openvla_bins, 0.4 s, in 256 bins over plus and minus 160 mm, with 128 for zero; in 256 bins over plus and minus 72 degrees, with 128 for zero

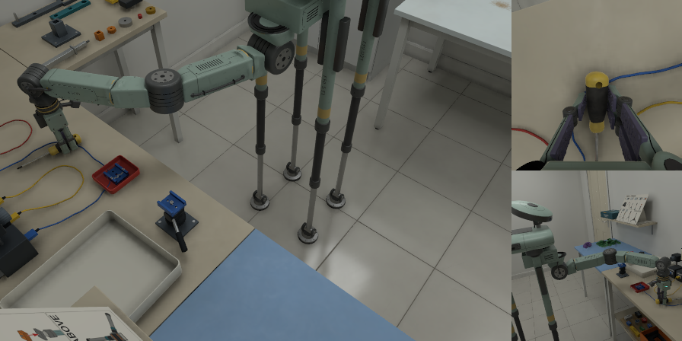R -593 -87 1401, 2 64 76, 59 61 -53, 33. Base. Camera 1025, -1 -65 -76

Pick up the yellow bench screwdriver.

133 116 111 129 125 127 63 128 128 128
